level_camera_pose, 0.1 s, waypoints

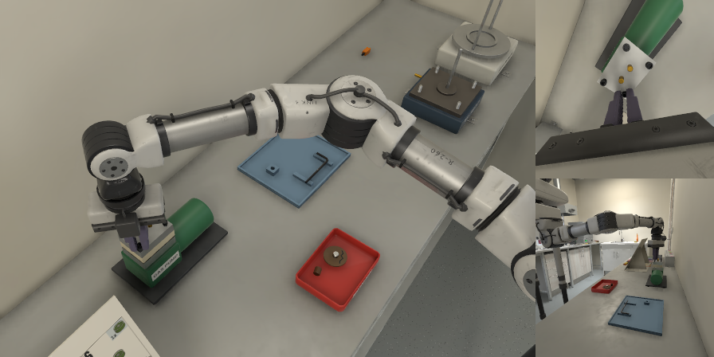R -203 722 484, 1 100 0, 98 -1 18, 9. Base. Camera 866, 2 75 66, 100 -3 0
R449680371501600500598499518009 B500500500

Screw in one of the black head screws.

R449680371501600500583499444001
